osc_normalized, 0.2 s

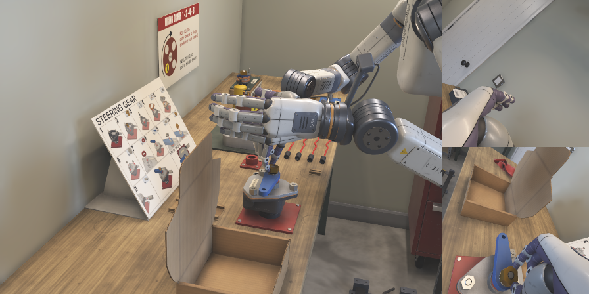R 411 64 149, -1 0 -100, 50 87 -1, 5, tips 4 33 122, 15 62 124, 6 45 63, -10 43 56, -22 42 51. L 401 467 457, 91 -40 3, -40 -91 -9, 96, tips 15 12 123, 21 -106 124, 4 -106 125, -13 -107 122, -28 -104 102. Base. Camera 199 1282 725, 25 -88 -39, -96 -29 2

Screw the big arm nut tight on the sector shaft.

[0.001, -0.004, 0.001, -0.002, -0.003, 0.014, 1.00, -0.069, -0.126, 0.053, -0.024, 0.140, 0.075, 0.000, 0.000, 0.000, 0.000, -0.010, 0.002, 0.000, 0.000, 0.000, 0.000, 0.000, 0.000, 0.000, 0.000, 0.000, -1.00, 0.000, 0.000, 0.000, 0.000, 0.000, 0.000, 0.000, 0.000, 0.000, 0.000, 0.000, 0.000, 0.000, 0.000, 0.000, 0.000, 0.000, 0.000]
